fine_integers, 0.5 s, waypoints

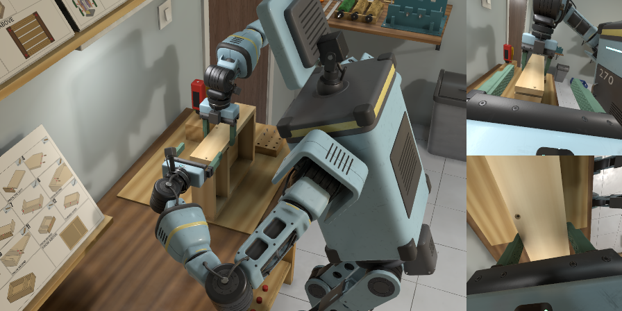R 427 -26 234, 1 1 -100, -100 2 -1, 75. L 406 159 307, -1 -100 0, -100 1 0, 105. Base. Camera -193 1407 1281, 30 -76 -58, -93 -37 0
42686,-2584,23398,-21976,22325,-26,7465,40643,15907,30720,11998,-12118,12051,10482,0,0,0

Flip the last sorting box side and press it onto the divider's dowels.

42644,-2666,22626,-22060,22279,-93,6477,40644,15848,30693,12009,-12091,12000,10482,-8,-37,0
